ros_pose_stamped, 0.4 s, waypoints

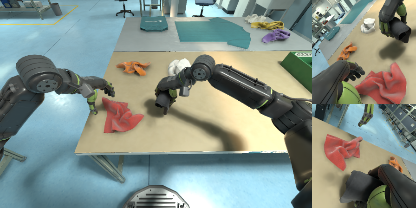R 485 -40 899, 1 3 -100, 46 89 3, 30, tips 15 25 124, 21 69 125, 4 69 125, -13 70 122, -28 72 109. L 422 198 959, -1 0 -100, -91 41 1, 80, tips 15 1 124, 20 -94 125, 4 -94 125, -13 -95 122, -27 -95 107. Base. Head 0 50. Camera 100 1 1334, 64 0 -77, 0 -100 0
right_pose: {position: {x: 0.4854, y: -0.0401, z: 0.8994}, orientation: {x: 0.237, y: 0.971, z: 0.013, w: 0.000}}
right_gripper: {position: 0.0298}
right_thumb: {thumb_x: 0.0150, thumb_y: 0.0245, thumb_z: 0.1242}
right_index: {index_x: 0.0207, index_y: 0.0691, index_z: 0.1254}
right_middle: {middle_x: 0.0039, middle_y: 0.0695, middle_z: 0.1253}
right_ring: {ring_x: -0.0126, ring_y: 0.0697, ring_z: 0.1218}
right_little: {little_x: -0.0276, little_y: 0.0715, little_z: 0.1090}
left_pose: {position: {x: 0.4217, y: 0.1982, z: 0.9585}, orientation: {x: 0.542, y: -0.840, z: -0.003, w: 0.001}}
left_gripper: {position: 0.0800}
left_thumb: {thumb_x: 0.0146, thumb_y: 0.0008, thumb_z: 0.1244}
left_index: {index_x: 0.0205, index_y: -0.0943, index_z: 0.1251}
left_middle: {middle_x: 0.0039, middle_y: -0.0941, middle_z: 0.1249}
left_ring: {ring_x: -0.0127, ring_y: -0.0947, ring_z: 0.1220}
left_little: {little_x: -0.0272, little_y: -0.0949, little_z: 0.1071}
base: {forward: 0.0000, left: 0.0000, turn_left: 0.000}
head: {pan: 0.001, tilt: 0.872}

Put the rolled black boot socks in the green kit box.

right_pose: {position: {x: 0.4892, y: -0.0601, z: 0.9262}, orientation: {x: 0.303, y: 0.953, z: 0.020, w: 0.002}}
right_gripper: {position: 0.0246}
right_thumb: {thumb_x: 0.0150, thumb_y: 0.0295, thumb_z: 0.1232}
right_index: {index_x: 0.0207, index_y: 0.0661, index_z: 0.1244}
right_middle: {middle_x: 0.0039, middle_y: 0.0675, middle_z: 0.1243}
right_ring: {ring_x: -0.0126, ring_y: 0.0637, ring_z: 0.1218}
right_little: {little_x: -0.0276, little_y: 0.0655, little_z: 0.1090}
left_pose: {position: {x: 0.4217, y: 0.1983, z: 0.9585}, orientation: {x: 0.542, y: -0.840, z: -0.003, w: 0.001}}
left_gripper: {position: 0.0798}
left_thumb: {thumb_x: 0.0147, thumb_y: 0.0002, thumb_z: 0.1244}
left_index: {index_x: 0.0204, index_y: -0.0941, index_z: 0.1251}
left_middle: {middle_x: 0.0039, middle_y: -0.0940, middle_z: 0.1249}
left_ring: {ring_x: -0.0127, ring_y: -0.0948, ring_z: 0.1220}
left_little: {little_x: -0.0273, little_y: -0.0957, little_z: 0.1067}
